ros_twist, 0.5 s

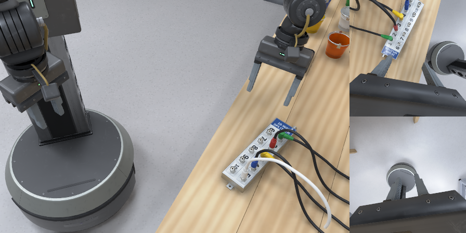R 450 84 955, 0 0 -100, 59 -80 0, 34. L 470 572 900, 20 -26 -95, -70 -71 5, 80. Camera 966 197 1497, -62 18 -76, 28 96 0

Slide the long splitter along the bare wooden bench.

right_twist: {linear: {x: -0.001, y: 0.000, z: 0.001}, angular: {x: 0.00, y: 0.00, z: -1.92}}
right_gripper: {position: 0.034}
left_twist: {linear: {x: 0.041, y: 0.075, z: -0.087}, angular: {x: -0.11, y: -0.18, z: -0.49}}
left_gripper: {position: 0.080}
